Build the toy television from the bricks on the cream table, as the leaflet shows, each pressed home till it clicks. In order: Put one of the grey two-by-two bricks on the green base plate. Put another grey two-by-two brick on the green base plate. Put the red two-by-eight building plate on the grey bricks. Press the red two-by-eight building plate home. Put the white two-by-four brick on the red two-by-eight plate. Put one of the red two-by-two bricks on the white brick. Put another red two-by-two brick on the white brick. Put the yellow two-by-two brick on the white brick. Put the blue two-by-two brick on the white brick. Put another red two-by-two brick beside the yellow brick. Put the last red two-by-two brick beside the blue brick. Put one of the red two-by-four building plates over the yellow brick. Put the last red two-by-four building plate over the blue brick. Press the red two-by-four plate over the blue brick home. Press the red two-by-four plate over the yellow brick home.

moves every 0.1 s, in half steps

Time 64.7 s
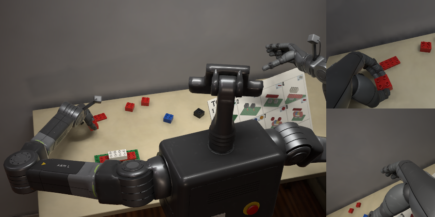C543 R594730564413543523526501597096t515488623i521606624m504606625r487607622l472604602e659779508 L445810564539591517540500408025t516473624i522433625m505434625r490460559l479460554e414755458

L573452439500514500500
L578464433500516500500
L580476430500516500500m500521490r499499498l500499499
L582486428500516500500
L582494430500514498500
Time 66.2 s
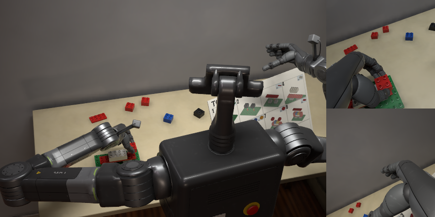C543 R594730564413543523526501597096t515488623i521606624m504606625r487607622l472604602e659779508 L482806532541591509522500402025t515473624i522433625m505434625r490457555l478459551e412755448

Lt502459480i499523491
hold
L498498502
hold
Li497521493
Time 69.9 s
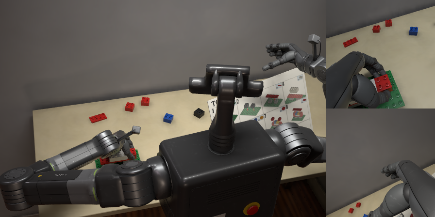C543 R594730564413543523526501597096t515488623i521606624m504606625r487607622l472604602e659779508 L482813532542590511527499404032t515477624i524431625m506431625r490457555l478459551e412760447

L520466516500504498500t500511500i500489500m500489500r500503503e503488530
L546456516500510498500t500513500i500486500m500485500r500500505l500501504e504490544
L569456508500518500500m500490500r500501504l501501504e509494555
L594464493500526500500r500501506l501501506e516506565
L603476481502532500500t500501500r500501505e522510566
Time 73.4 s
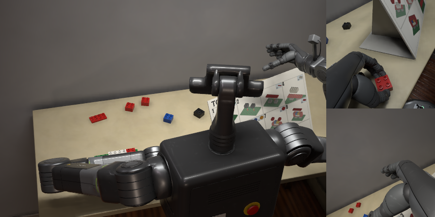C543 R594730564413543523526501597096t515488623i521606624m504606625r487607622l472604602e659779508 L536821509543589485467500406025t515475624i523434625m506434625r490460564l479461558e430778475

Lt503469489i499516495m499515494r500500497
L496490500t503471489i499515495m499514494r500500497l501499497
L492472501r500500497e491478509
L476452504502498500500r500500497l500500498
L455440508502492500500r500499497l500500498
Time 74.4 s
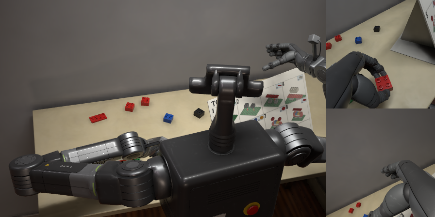C543 R594730564413543523526501597096t515488623i521606624m504606625r487607622l472604602e659780508 L511804515545589494485501401026t515475624i524434625m506434625r490458556l478459551e416761460

L390480522502470500500r499499499l500499500e467450407
L390486522502470500500
L387492520500472500500
L386494523500472500500
L388498522500472500500
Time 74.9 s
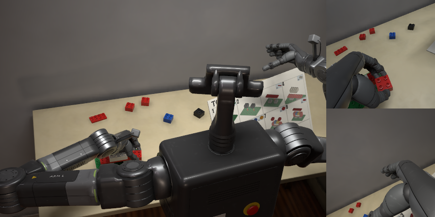C543 R594730564413543523526501597096t515488623i521606624m504606625r487607622l472604602e659780508 L485801520545589506509502400026t515475624i524434625m506434625r489458556l478458551e410750439

L392502522500474500500
L397506519500478500500
L407508519502484502500
L419510517
L437514514500496500500
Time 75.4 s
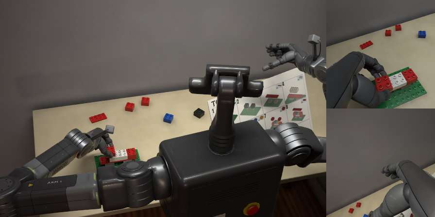C543 R594730564413543523526501597096t515488623i521606624m504606625r487607622l472604602e659780508 L462803525544589512522502403026t515475624i524434625m506434625r489458556l478458551e410746427

L455516510500498500500
L472514507r500499500
hold
L496502500
hold
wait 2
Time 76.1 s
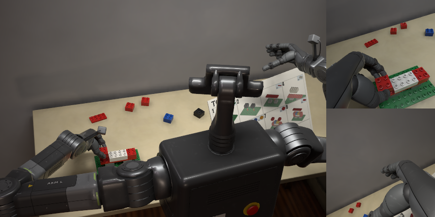C543 R594730564413543523526501597096t515488623i521606624m504606625r487607622l472604602e659779508 L457806526544589513523502403026t515475624i524434625m506434625r490457556l478458551e410746426

hold
L500506502498498498500
L502514502
L502522502498498498500
L504526502498498500500
L502522502
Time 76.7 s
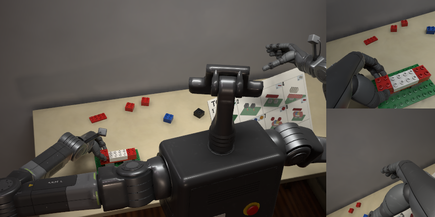C543 R594730564413543523526501597096t515488623i521606624m504606625r487607622l472604602e659779508 L458809526544589512525501403026t515475624i524434625m506434625r490457556l478458551e410747428

L502514502
L500508500
L500504500
L498504500
L500506500
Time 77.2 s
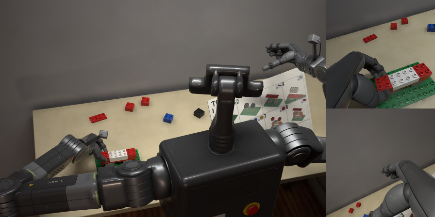C543 R594730564413543523526501597096t515488623i521606624m504606625r487607622l472604602e659779508 L458812526544589512525501403026t515475624i524435625m506434625r490457556l478458551e410748428

L500510500
L502516500t503468489i497516495m499515494
L504524498t503464486i497518494m499516493
L504528498t504461483i497520493m499518492
Lt504459482i497521492m499519491
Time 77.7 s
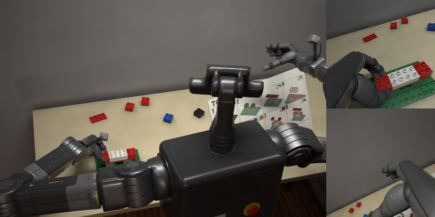C543 R594729563413543523526500597096t515488623i521606624m504606625r487607622l472604602e659780508 L458813526544589513525502403025t515475624i524435625m506435624r490457556l478458551e410749428

Lt505459481i497520492
hold
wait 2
L502516498t502478493i499511497m499510496
L502512500t500500501i500501500m500501500
L500506500t500501500i500499500m500499500
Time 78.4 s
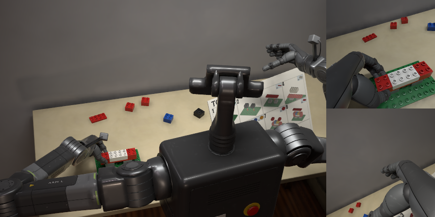C543 R594730564413543523526501597096t515488623i521606624m504606625r487607622l472604602e659780508 L458814526544589512525501403028t516477624i524434625m506434624r490457556l478458551e410749429

L500502500t500501500i500499500m500499500
L500494500t500501499i500498500m500498500
L500490502t500501500i500497500m500498500
L502474500500502500500t500507500i500491500m500492500r500502503l501502502
L506456495500506500500t500511500i500486500m500487500r500503504l500501502
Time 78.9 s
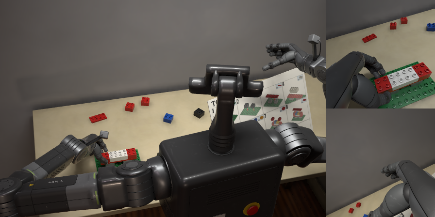C543 R594730564413543523526501597096t515488623i521606624m504606625r487607622l472604602e659779508 L459811526544589511524500403040t515482624i524426625m506427625r490458558l478459552e410749429

L517434488500518500500t500511500i500487500m500486500r500502506l500502505
L530424479500528500500r500500504
L547428468500538500500r500500503
L556444459500540500500r500500502l501500502
L564462456500542500500r500500502
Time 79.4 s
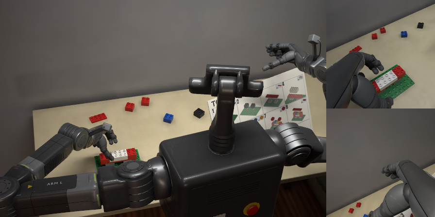C543 R594730564413543523526501597096t515488623i521606624m504606625r487607622l472604602e659779508 L468796519545589500499501400060t515491624i524416625m506416625r490460564l478461557e410744425

L564476456500542498500m500500501r500500502l501500502
L566490456500542498500r500500502e497494510
L566498454498542500500l500500501
L566510454498542500500l500500501
L566520454498542500500
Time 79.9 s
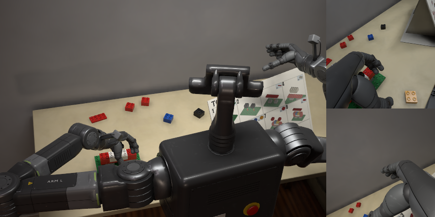C543 R594730564413543523526501597096t515488623i521606624m504606625r487607622l472604602e659779508 L484795507542589484464500407060t515491624i524416625m506416626r490460566l479461559e410744428

L564536456500542498500
L560546458500542498500
L551558465500538500500
L538562474500530500500
L523560484500518500500
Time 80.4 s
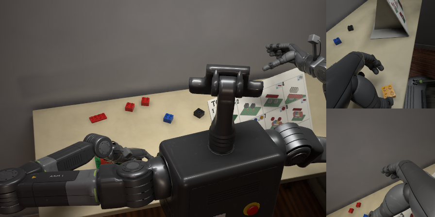C543 R594730564413543523526501597096t515488623i521606624m504606625r487607622l472604602e659779508 L497808498536589472438500422060t515491624i524416625m506416626r490460566l479461560e410750438

L511548491500510500500
L502528496
hold
hold
hold
L500518502t500496501i500503501m500503500
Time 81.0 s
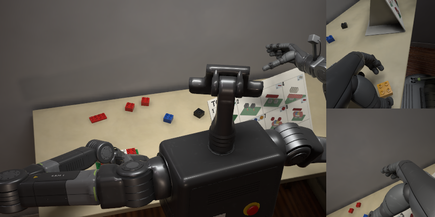C543 R594730564413543523526501597096t515488623i521606624m504606625r487607622l472604602e659779508 L497813497535589471436500423060t515491624i524416625m506416626r490460566l479461560e410753440

L498536502500502500500t500494501i500505501m500505500
L498544502i500505500m500505500
L498536502t500496500i500505500m500505500
L500522500t499497500i500505500m500505500
Lt499496500i500505500m500506500
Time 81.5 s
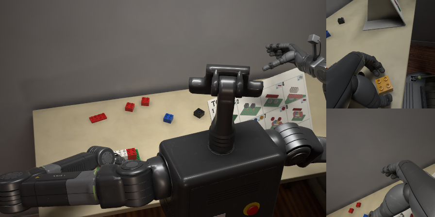C543 R594730564413543523526501597096t515488623i521606624m504606625r487607622l472604602e659779508 L497821497535589471435500424046t515484625i524423626m506423626r490460566l479461560e411756441

L498500500t500496500i500506500m500506500
Lt500495500i500506500m500506500
Lt500495500i500506500m500506500
Lt500495500i500506500m500506500
Lt500494500i500506500m500506500
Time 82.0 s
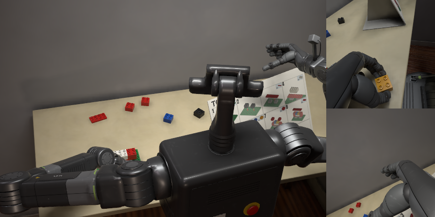C543 R594730564413543523526501597096t515488623i521606624m504606625r487607622l472604602e659779508 L497821497535589471435500424031t515478625i524432626m507432626r490460566l479461560e411756441

Lt500499500m500506500
Lt501490497i499505498m499504498
Lt502473492i498513496m499511495r500500498l500500498
Lt505458482i497519492m499517491r500500497l501500497
Lt504464486i498518494m499515493r500500497
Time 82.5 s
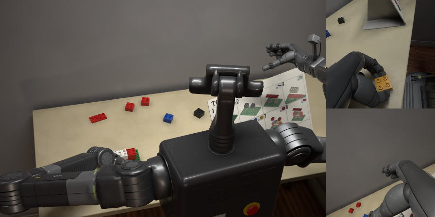C543 R594730564413543523526501597096t515488623i521606624m504606625r487607622l472604602e659779508 L497821497535589471435500424025t515475624i523435625m506435625r490460564l479461557e411756441

Lt503468488i498516494m499514494r500500497l501499497
L498488502500498500500r500500497
L496468504500496500500r500500497l500500498
L491448511500488500500r500500497l500500498
L486440517500474500500
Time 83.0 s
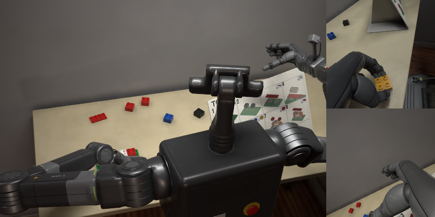C543 R594730564413543523526501597096t515488623i521606624m504606625r487607622l472604602e659779508 L496814499536589473439500420026t515475624i523434625m506434625r490460559l479460554e411754440

L478442526500464498500t503469489r500499497l500499498
L473452533500458498500
L469462537500458498500
L469470539500458500500r500499499l500499499
L470476541500458500500
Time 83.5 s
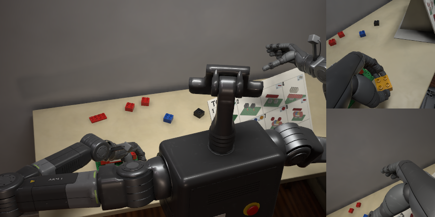C543 R594730564413543523526501597096t515488623i521606624m504606625r487607622l472604602e659779508 L490804507544589487469501405026t515475624i523434625m506434625r490458557l478459552e410749433

L468480541500458500500e499488494
L468484541500458498500r500499499
L468488543500458500500
L466494545500458500500
L464498549500458500500
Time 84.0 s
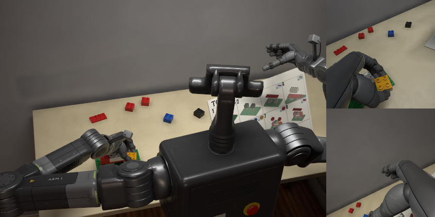C543 R594730564413543523526501597096t515488623i521606624m504606625r487607622l472604602e659780508 L482801518546589502504501400026t515475624i523434625m506434625r490457556l478458551e410748433

L463504552500460500500
L461508554500464500500
L464514547500472500500
L473520535
L484520522
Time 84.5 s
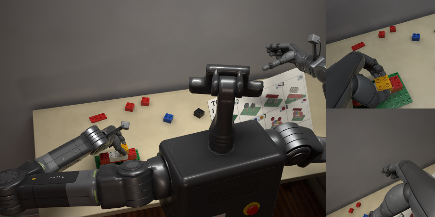C543 R594730564413543523526501597096t515488623i521606624m504606625r487607622l472604602e659779508 L475805529545589512526500403026t515475624i523434625m506434625r490457556l478458551e410752438

hold
hold
Lt502469489
hold
L498500500
L498504502500502500500
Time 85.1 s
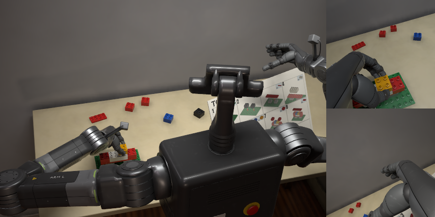C543 R594730564413543523526501597096t515488623i521606624m504606625r487607622l472604602e659779508 L474806530544589512526500403026t514475624i523434625m506434625r490457556l478458551e410752439

L498506502
L500506500502502502500
L500504500
L500504500
L500504500
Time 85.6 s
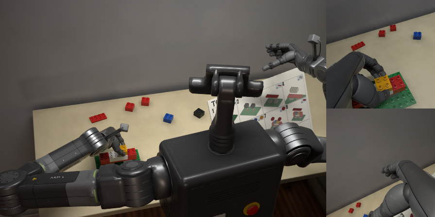C543 R594730564413543523526501597096t515488623i521606624m504606625r487607622l472604602e659779508 L474807530544589513525502403026t514475624i523434625m506434625r490457556l478458551e410753439

L500510500
L502516498t502467487i499517494m500515493
L502524498t503463484i498520493m500517492
L504528498t503459482i498521493m499519492
L504524498t504458480i497522491m498520491
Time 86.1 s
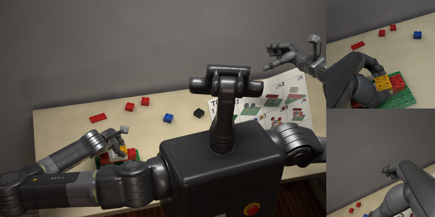C543 R594730563413543523526500597096t515488623i521606624m504606625r487607622l472604602e659780508 L474809530544589514525503403025t515474624i524434625m507434624r490457556l478458551e411754438

Lt505458480
L504522498
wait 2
L502516498496500498500t502477493i498512497m500511496
L502512500t499500500i500501500m500501500
L500506500t500501500i500499500m500499500
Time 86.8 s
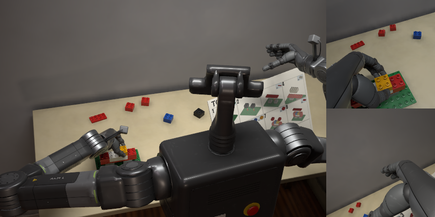C543 R594730563413543523526501597096t515488623i521606624m504606625r487607622l472604602e659780508 L474809530544589513524502403027t516475624i524434625m506434625r490457556l478458551e411754438

L500502500t500501500i500499500m499499500
L498496500t500501500i500498500m500498500
L500492500t500502500i500498500m500498500
L500476502t500508500i500492500m500492500r500500503l501502502
L503454506500502500500t500512500i500487500m500487500r500501504l501502503
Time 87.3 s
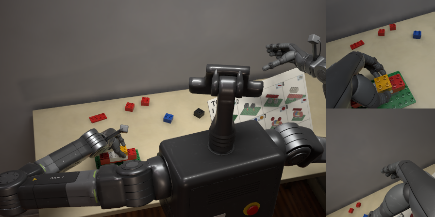C543 R594730564413543523526501597096t515488623i521606624m504606625r487607622l472604602e659779508 L474808530544589512525501403036t515480624i524429625m506429625r490458557l478459552e411753439

L507430515500506500500t500511500i500487500m500487500r500503504l500502505e495472514
L517416527500510500500r500501505l500501504e497470532
L530412543500516500500r500501504
L540416559498518500500r500500504l501500502
L551432572498522498500
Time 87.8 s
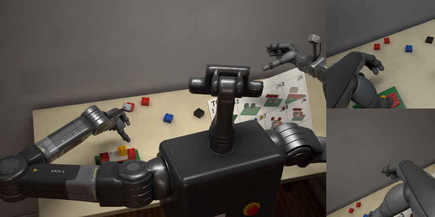C543 R594730564413543523526501597096t515488623i521606624m504606625r487607622l472604602e659779508 L479789537545589508515501401060t515491624i524416625m506416625r490460564l479461557e410748448

L556446583500522498500r500500502l500500502
L563464591500524498500
L565478592500524498500e540494611
L565494592500524498500
L563508593502522500500
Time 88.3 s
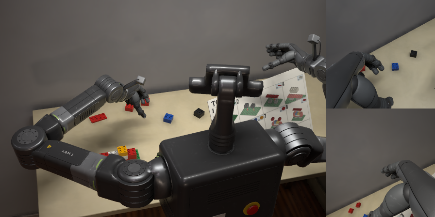C543 R594730564413543523526501597096t515488623i521606624m504606625r487607622l472604602e659779508 L494781558547588498495500400060t515491624i524416625m506416625r490460566l478461559e419746475

L563522591502522500500
L562534589502524498500
L558550583500522498500
L551564578500522498500
L542578564502520500500
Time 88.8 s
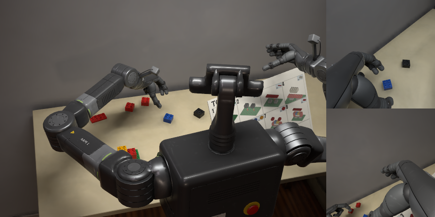C543 R594730564413543523526501597096t515488623i521606624m504606625r487607622l472604602e659779508 L509790579547588488476499403060t515491624i524416625m506416625r490460566l478461559e436753496

L535584551502516500500
L523584534502512500500e555542529
L514576521502510500500
L505562510
L502548504
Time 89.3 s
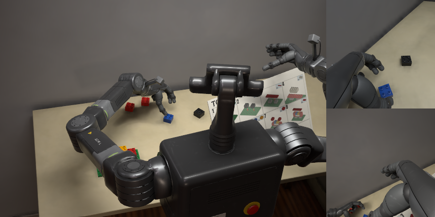C543 R594730564413543523526501597096t515488623i521606624m504606625r487607622l472604602e660779508 L515809588545587483465500406060t515491624i524416625m506416625r490460566l478461559e449763503

L498528500
hold
hold
hold
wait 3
L500496496
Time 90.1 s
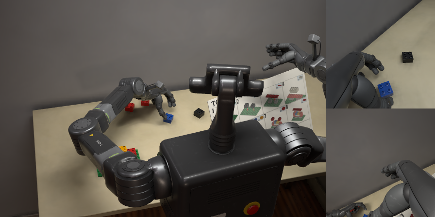C543 R594730564413543523526501597096t515488623i521606624m504606625r487607622l472604602e660779508 L515813588545588484465500406060t515491624i524416625m506416625r490460566l478461559e450765503

hold
hold
hold
L500518498t500496500i499503500m500502500
L500536496500500498500t500494500i499505500m500505500
L500544496i500505500
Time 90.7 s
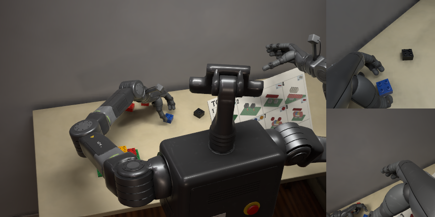C543 R594730564413543523526501597096t515488623i521606624m504606625r487607622l472604602e660779508 L515817588546587483465500406052t515487624i523420625m506419625r490460566l478461559e451767503

L498534498t500495500i500505500m500504500
L500518498500500500500t500496500i500505500m500505500
Lt500496500i500505500
Lt499496500i500505500m500504500
L498498498i500505500m500504500
